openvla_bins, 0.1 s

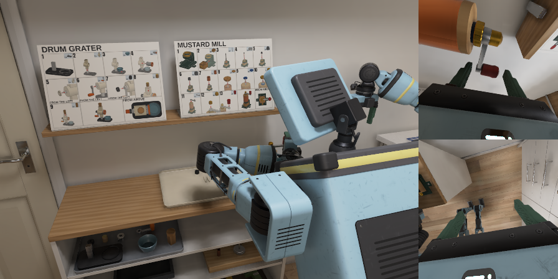R 631 -73 1145, 1 92 40, 97 -11 23, 110. L 335 12 1177, 12 -41 90, -1 -91 -41, 70. Base. Camera 674, -1 -92 -40

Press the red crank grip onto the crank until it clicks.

128 128 128 128 128 128 255 129 126 132 128 128 128 161 128 128 128
